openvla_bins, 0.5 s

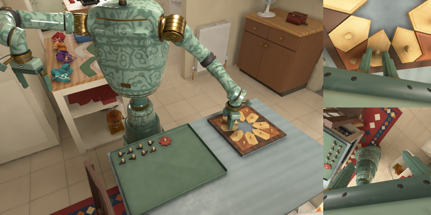R -515 -87 885, 4 78 63, -96 -13 23, 110. L 370 96 1167, 5 77 64, 4 63 -77, 24. Base. Camera 1670, -5 -77 -63

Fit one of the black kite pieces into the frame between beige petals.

128 128 128 128 128 128 255 80 133 94 128 128 128 56 128 128 128
